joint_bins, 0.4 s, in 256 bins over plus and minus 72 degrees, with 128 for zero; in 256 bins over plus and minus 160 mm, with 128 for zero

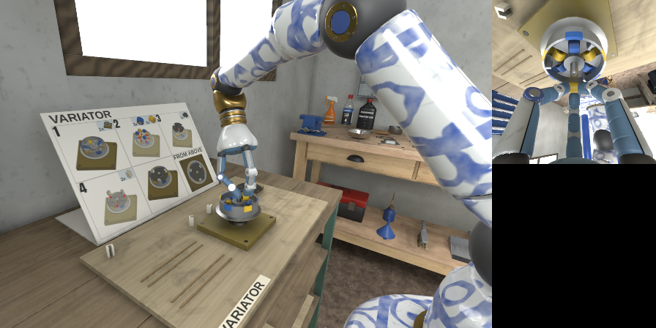R joints -4 37 -27 80 20 94 125, 481 -66 117, -38 22 -90, -83 -52 22, 8, tips 0 -15 146, 12 7 146, -7 4 143. Torso joints 482. Base. Camera 218 374 356, 49 -81 -32, -85 -53 5

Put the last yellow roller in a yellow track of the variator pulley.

128 129 128 129 128 127 128 0 128 128 128 128 128 128 128 128 128 128 128 128 128
